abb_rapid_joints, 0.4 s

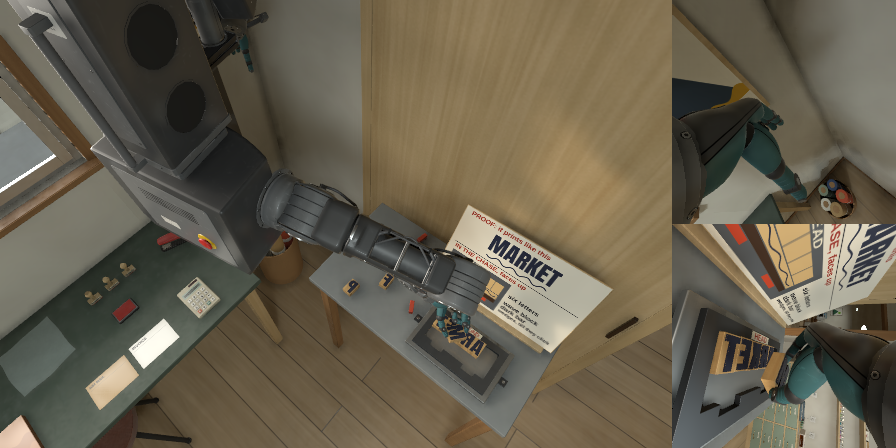R joints 25 77 -93 101 16 -85 101, 167 -607 91, -57 -48 -67, 64 -77 0, 30, tips 16 16 125, 15 76 125, 6 45 63, -10 42 56. L joints -34 135 39 118 87 -86 119, 496 301 526, 1 -1 -100, -49 -87 0, 96, tips 15 12 123, 21 -106 124, 4 -106 125, -13 -107 122. Torso joints 744. Base. Camera -300 -553 1300, 44 32 -84, 50 -86 -6
T_ROB_R: MoveAbsJ [24.9,77.0,-93.3,101.4,15.9,-85.3,101.1], vmax, fine, tool0;
T_ROB_R: g_MoveTo 29.6;
T_ROB_R: Set_thumb [15.7,15.7,124.6];
T_ROB_R: Set_index [15.1,75.8,125.3];
T_ROB_R: Set_middle [6.5,44.8,62.8];
T_ROB_R: Set_ring [-9.9,42.4,56.0];
T_ROB_L: MoveAbsJ [-34.3,134.9,39.4,118.5,86.5,-85.7,119.2], vmax, fine, tool0;
T_ROB_L: g_MoveTo 96.0;
T_ROB_L: Set_thumb [15.0,12.0,123.1];
T_ROB_L: Set_index [21.1,-105.7,124.2];
T_ROB_L: Set_middle [4.0,-106.2,125.3];
T_ROB_L: Set_ring [-12.5,-106.9,121.5];
Set_torso [743.6];
Set_base [0.0,0.0,0.0];

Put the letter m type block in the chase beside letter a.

T_ROB_R: MoveAbsJ [18.3,83.5,-99.4,94.0,-17.2,-64.4,105.3], vmax, fine, tool0;
T_ROB_R: g_MoveTo 14.6;
T_ROB_R: Set_thumb [16.1,33.3,121.5];
T_ROB_R: Set_index [17.1,57.3,121.5];
T_ROB_R: Set_middle [6.5,44.8,62.7];
T_ROB_R: Set_ring [-9.9,42.5,56.0];
Set_base [-0.1,-0.2,0.0];
